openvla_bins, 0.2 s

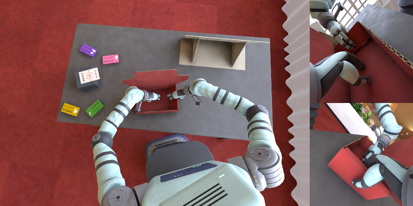R 116 -27 1093, -12 22 97, -99 4 -13, 30, tips 13 18 104, 17 57 105, 3 66 104. L -10 -17 1120, 1 20 98, -97 23 -4, 28, tips 12 -17 104, 18 -58 105, 3 -58 105. Base. Camera 1886, -2 -21 -98

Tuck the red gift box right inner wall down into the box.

130 129 132 129 133 127 0 127 120 131 128 129 127 128 126 127 128 128 128 128 128 128 50 128 128 128 128 127 127 128 128 128 128 128 128
